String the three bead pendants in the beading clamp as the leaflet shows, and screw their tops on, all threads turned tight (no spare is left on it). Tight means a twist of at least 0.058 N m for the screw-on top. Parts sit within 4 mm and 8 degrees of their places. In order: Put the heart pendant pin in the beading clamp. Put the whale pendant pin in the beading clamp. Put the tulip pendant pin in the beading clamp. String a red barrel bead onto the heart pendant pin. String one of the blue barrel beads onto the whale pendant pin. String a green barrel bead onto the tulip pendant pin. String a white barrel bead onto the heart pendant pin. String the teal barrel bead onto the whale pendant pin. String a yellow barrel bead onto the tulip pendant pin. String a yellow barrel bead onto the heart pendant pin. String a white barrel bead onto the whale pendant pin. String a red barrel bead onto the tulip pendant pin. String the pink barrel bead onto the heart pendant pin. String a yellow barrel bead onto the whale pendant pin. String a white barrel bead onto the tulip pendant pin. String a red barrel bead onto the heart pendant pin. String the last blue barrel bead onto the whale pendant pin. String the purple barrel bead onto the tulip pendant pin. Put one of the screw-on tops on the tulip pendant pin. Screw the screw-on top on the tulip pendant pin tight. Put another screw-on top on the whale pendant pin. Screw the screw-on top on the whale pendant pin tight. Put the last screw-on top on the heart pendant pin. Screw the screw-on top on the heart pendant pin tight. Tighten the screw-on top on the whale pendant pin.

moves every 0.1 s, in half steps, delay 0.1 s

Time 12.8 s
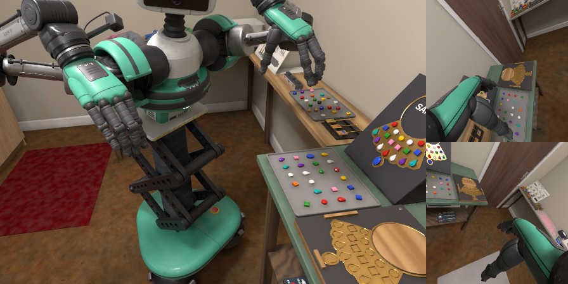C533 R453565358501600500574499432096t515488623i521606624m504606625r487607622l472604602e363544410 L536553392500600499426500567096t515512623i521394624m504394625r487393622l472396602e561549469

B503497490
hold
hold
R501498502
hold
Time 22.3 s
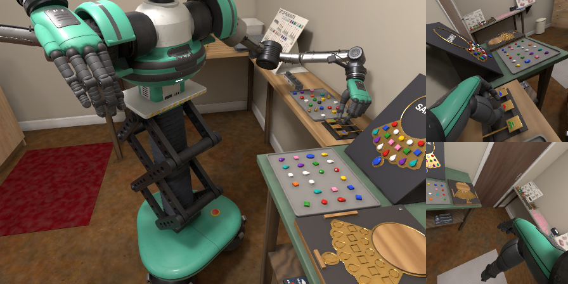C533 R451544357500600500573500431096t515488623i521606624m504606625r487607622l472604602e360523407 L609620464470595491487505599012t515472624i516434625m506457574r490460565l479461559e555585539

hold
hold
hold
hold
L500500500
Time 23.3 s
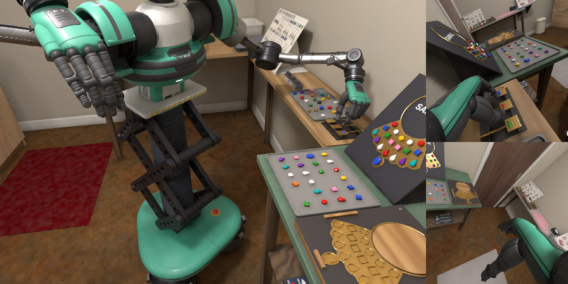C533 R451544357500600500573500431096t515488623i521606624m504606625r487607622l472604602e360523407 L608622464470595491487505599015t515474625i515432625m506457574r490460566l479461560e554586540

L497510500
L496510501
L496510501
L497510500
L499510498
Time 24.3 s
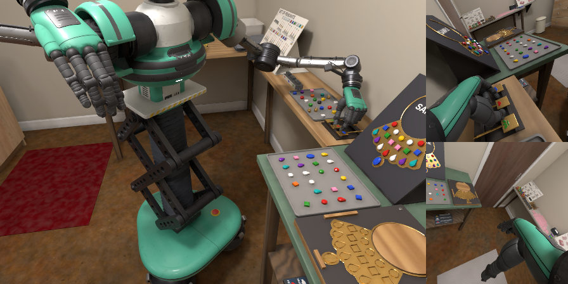C533 R451544357501600500573499431096t515488623i521606624m504606625r487607622l472604602e360523407 L608627464470595491487505599015t515474624i515432625m506457574r490460566l479461560e553588539

hold
L500500500t500501500
hold
hold
hold
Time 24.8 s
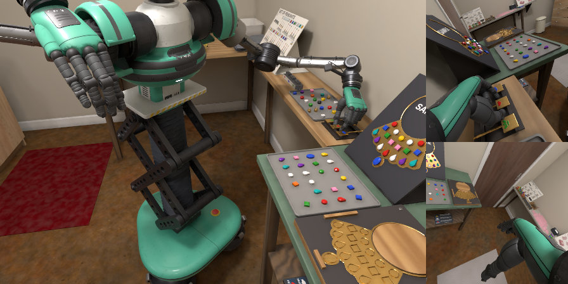C533 R451544357500600500573500431096t515488623i521606624m504606625r487607622l472604602e360523407 L607627464470595491487505599015t515474624i515432625m506457574r490460566l479461560e553588540

L500498500501502502500
L500494500t500497500i500502500
Lt500495500i500504500
Lt500495500
Lt500495500i500504500
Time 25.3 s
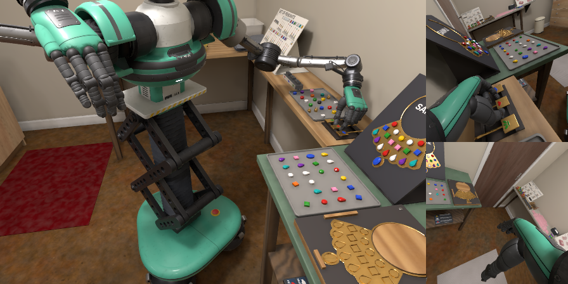C533 R451544357500600500573500431096t515488623i521606624m504606625r487607622l472604602e360523407 L607626464469595492488504599011t515471625i516434625m506457574r490460566l479461560e554587539

Lt500498499i500502499
Lt500494498i500506498m500500498r500500498l500500498
Li501507498m500500497r500500497l501500497
Lt501493499m500500497
Li501506499m500500497r500500497l501499497
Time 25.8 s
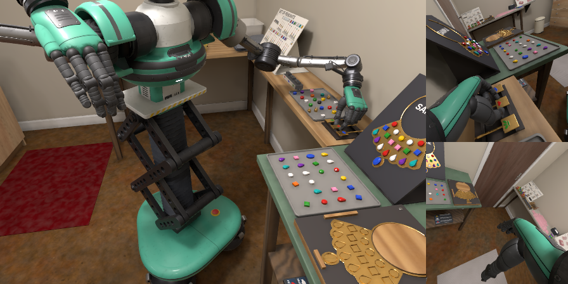C533 R451544357500600500573500431096t515488623i521606624m504606625r487607622l472604602e360523407 L607626464469595492488504599010t515470624i516435625m506457571r490460563l479461557e554587539

Lm500500497r500500497
L498496501m500500497l500500498
L498480501t500494498m500500497r500500497l500500498
L500464503
L499454511m500500497r500499498l500499498
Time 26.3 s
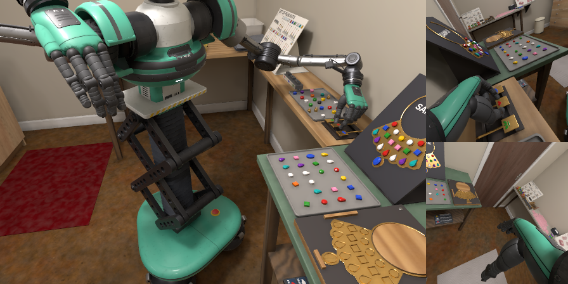C533 R451544357500600500573500431096t515488623i521606624m504606625r487607622l472604602e360523407 L607623464469595492488504599009t515470624i516435625m506456567r490460559l479460554e554586540

L498454525500500494500
L492466549503500482500
L488476571503500470500m500499499r500499499l500499499
L484484585502500466500
L484492591504502465500e432498577
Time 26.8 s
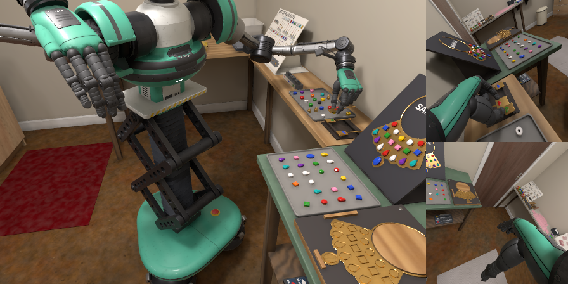C533 R451544357500600500573500431096t515488623i521606624m504606625r487607622l472604602e360523407 L606614479489599494488505599010t515470624i516435625m506456564r490458558l478459552e547582557

L485496593505502466500e422514560
L485496593505500466500
L486498594505500464500
L486498597505500464500
L485498598507500465500
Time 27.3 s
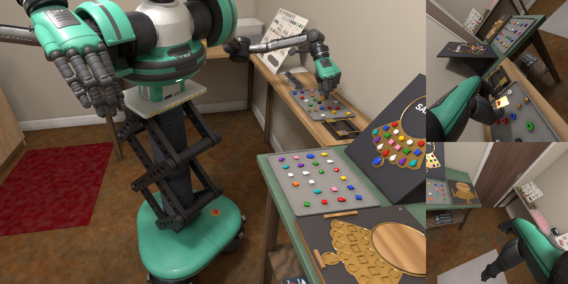C533 R451544357500600500573500431096t515488623i521606624m504606625r487607622l472604602e360523407 L603613505523597498490505599010t515470624i516435625m506456564r490458558l478459552e522588570

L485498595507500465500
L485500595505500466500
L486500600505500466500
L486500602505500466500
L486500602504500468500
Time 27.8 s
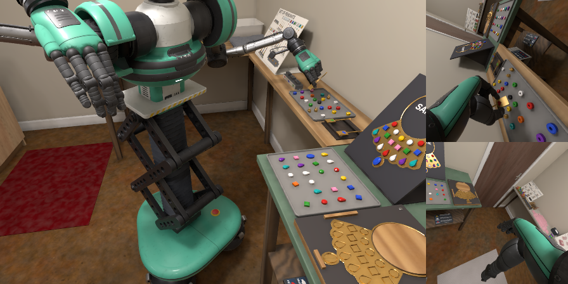C533 R451544357500600500573500431096t515488623i521606624m504606625r487607622l472604602e360523407 L600612532554584502491503600010t515470624i516435625m506456564r490458558l478459552e496592570

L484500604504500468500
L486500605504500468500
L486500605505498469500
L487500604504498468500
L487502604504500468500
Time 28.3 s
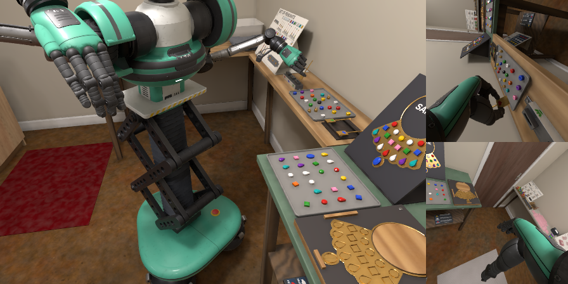C533 R451544357500600500573500431096t515488623i521606624m504606625r487607622l472604602e360523407 L597611560577564504492503600004t515466623i516439624m506456564r490458558l478459552e482595564

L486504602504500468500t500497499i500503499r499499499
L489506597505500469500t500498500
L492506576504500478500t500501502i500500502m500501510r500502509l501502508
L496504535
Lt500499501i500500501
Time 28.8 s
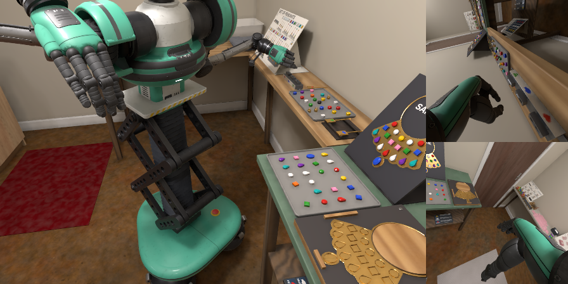C533 R451544357500600500573499431096t515488623i521606624m504606625r487607622l472604602e360523407 L594611582589545505493502600001t515465624i516440626m506457572r490460564l479461558e482598561

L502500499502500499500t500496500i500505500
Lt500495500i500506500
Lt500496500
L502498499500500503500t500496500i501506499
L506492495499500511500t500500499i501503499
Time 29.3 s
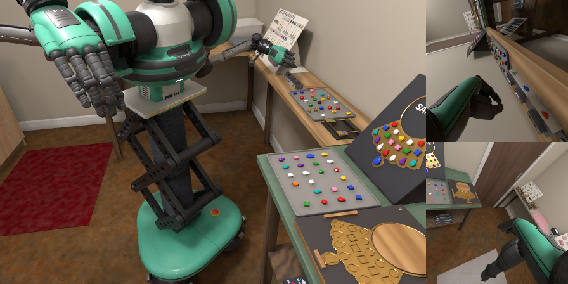C533 R451544357500600500573500431096t515488623i521606624m504606625r487607622l472604602e360523407 L594611581589545505493502600000t515460624i516446626m506457574r490460566l479461560e482598561

L514488488497500521500t500495498i501507498m500500499r500500498l500500499
L520490483497500530500t500493497i501508497m500500497r500500497l500500497
L524494479496502535500t500493498i501507498r500500497
L527496476496502538500t500496499i500504499m500500497r500500497l500500497
L527498479497500540500i501504499m500500497r500500497l500500498
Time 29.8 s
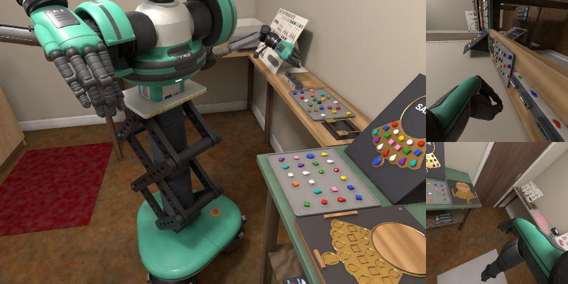C533 R451544357500600500573500431096t515488623i521606624m504606625r487607622l472604602e360523407 L599610577573568503493503600000t515459624i517448626m506456571r490460563l479461557e489590571

L527498479497500540500m500500497r500499498l500499498
L526496478497500537500i501504499
L526496478497500537500r500499499
L527496479496500538500t500497499i500503499
L527498479496500538500t500496499i500504499
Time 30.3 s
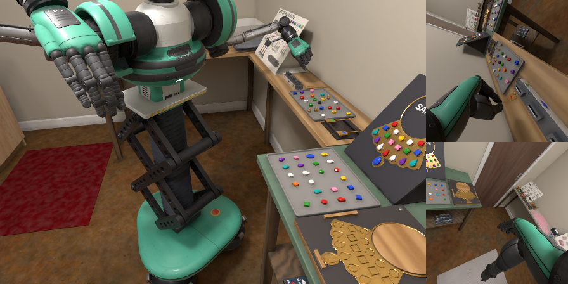C533 R451544357500600500573500431096t515488623i521606624m504606625r487607622l472604602e360523407 L605610571544590500492503600000t515460624i517449626m506456568r490459561l478460555e506580579

L527500479496500538500
L527500479496502538500i501503499
L526502478495502536500
L524510482496500535500
L521518484496500532500e566462488
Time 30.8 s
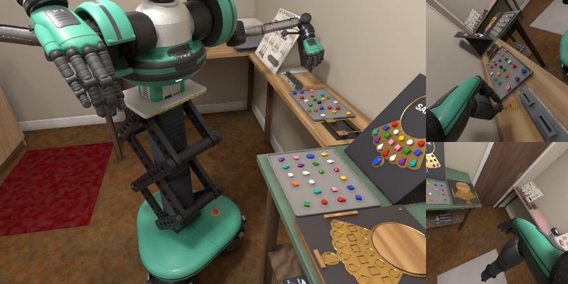C533 R451544357500600500573500431096t515488623i521606624m504606625r487607622l472604602e360523407 L611612565510599496492505600000t515460624i517448626m506456568r490459561l478460555e527570579

L515530490499500520500
L509540492501500507500
L505542496
L502534499
L500520500
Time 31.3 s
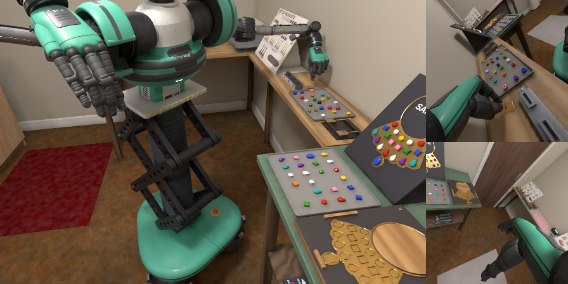C533 R451544357500600500573499431096t515488623i521606624m504606625r487607622l472604602e360523407 L613621563501600495492505600000t515460624i517448626m506456568r490459561l478460555e534568577

L500508500
L500502500500500500500i500503499
hold
Lt500497499
hold
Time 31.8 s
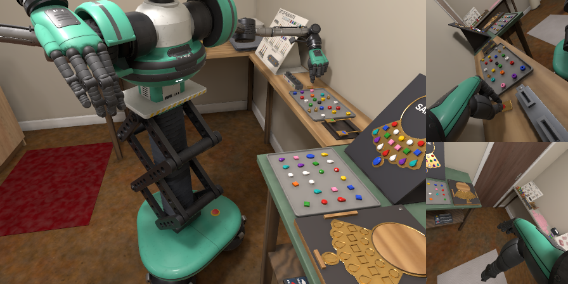C533 R451544357500600500573500431096t515488623i521606624m504606625r487607622l472604602e360523407 L613623563501600495491505600000t515460624i517448626m506456568r490459561l478460555e534568577

hold
L499502498
L499506498
L500508500
L502508499
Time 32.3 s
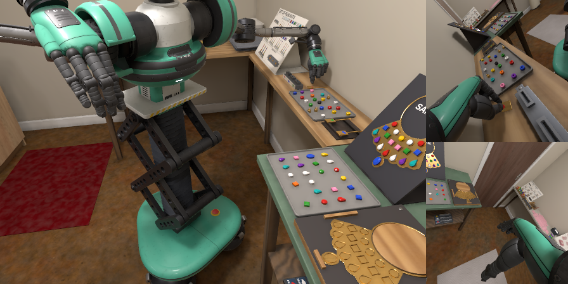C533 R451544357500600500573500431096t515488623i521606624m504606625r487607622l472604602e360523407 L613624563501600495491505600000t515460624i517448626m506456568r490459561l478460555e534569576

L502508499
L502510499
L500510497
L500510497i501503499
L500510500
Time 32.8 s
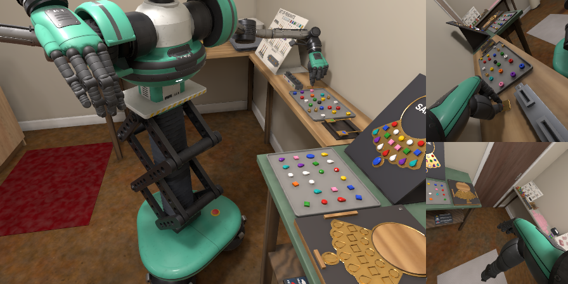C533 R451544357500600500573500431096t515488623i521606624m504606625r487607622l472604602e360523407 L614626562501600495491505600000t515460624i517448626m506456568r490459561l478460555e534569576

L500508500
L500504500m500500501r500500501
L500504500t500498499
L500504500
L500500500i500503499
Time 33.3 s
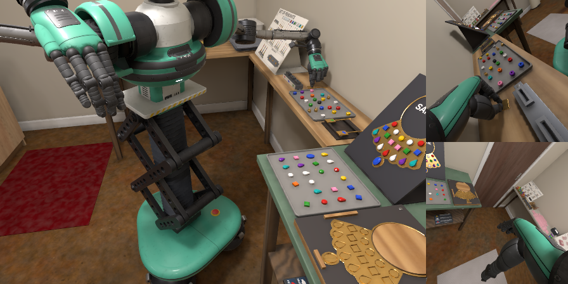C533 R451544357501600500573499431096t515488623i521606624m504606625r487607622l472604602e360523407 L614628562501600495491505600000t515460624i517448626m506457569r490459561l478460555e534570576

hold
hold
hold
hold
hold
